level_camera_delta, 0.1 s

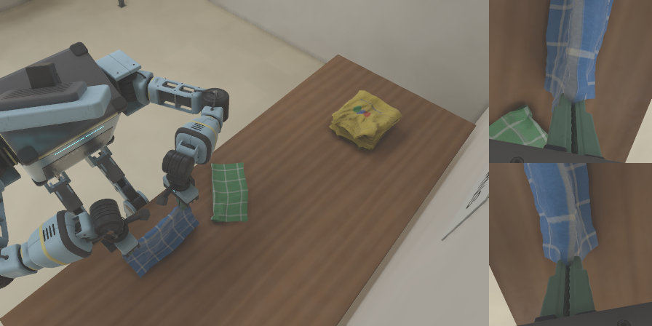R -303 1004 439, 5 100 4, 73 -1 -68, 2. L -163 1005 592, -5 100 -4, -73 -1 68, 2. Base. Camera 1903, 3 79 61, 100 -4 0

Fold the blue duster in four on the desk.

R509482496499495499498 L502482501500495499499 B500500500
